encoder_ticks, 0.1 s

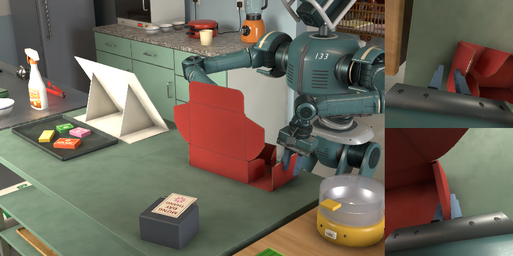R joints 80 40 -90 107 -122 75 -116, 520 -133 24, 42 5 -90, 11 -99 0, 10. L joints 95 53 -99 102 -81 76 -125, 469 214 62, 2 -19 -98, 13 -97 19, 26. Torso joints 361. Base. Camera 1679 1147 777, -62 -70 -36, -74 67 -3
2961,2498,1027,3260,664,2899,732,10,3130,2650,927,3205,1121,2915,625,26,361,0,0,2048

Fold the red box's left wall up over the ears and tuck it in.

2966,2495,1028,3264,660,2904,741,9,3139,2610,900,3194,1129,2883,647,62,350,0,0,2048
